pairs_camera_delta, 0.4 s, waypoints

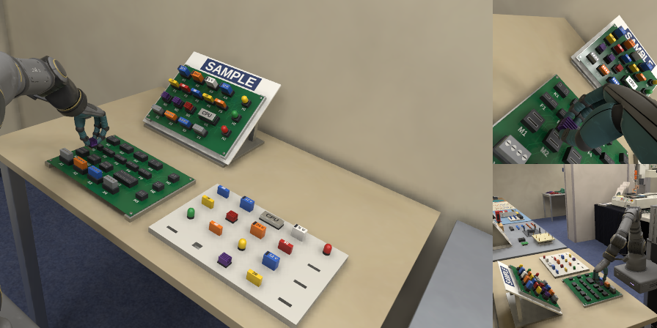R -368 -57 1000, -13 84 53, 57 -37 74, 11, tips 13 27 104, 20 51 105, 5 50 106. Base. Camera 581, 14 -84 -52

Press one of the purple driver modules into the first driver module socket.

position x=-33 y=-1 z=+21 rotation rx=+0.5 ry=+0.1 rz=+0.0 grip=-11 thumb thumb_x=+2 thumb_y=+19 thumb_z=-7 index index_x=-1 index_y=-9 index_z=-3 middle middle_x=-1 middle_y=-9 middle_z=-4 | base forward=+0 left=+0 turn_left=+0.1
